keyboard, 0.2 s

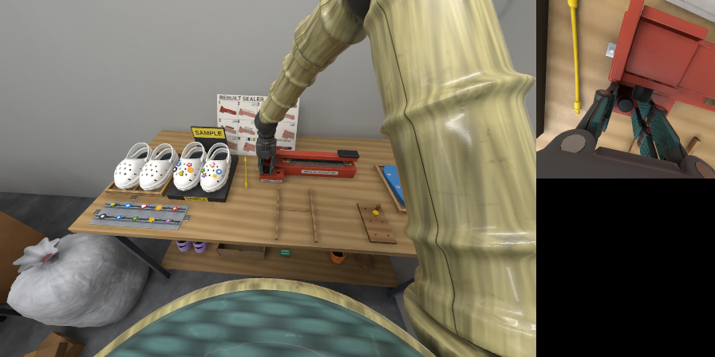R -7 546 608, 0 100 0, 100 0 -7, 33. Base. Camera 610, 0 71 70, 100 0 0

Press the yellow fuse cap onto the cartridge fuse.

> d2 r8 s1
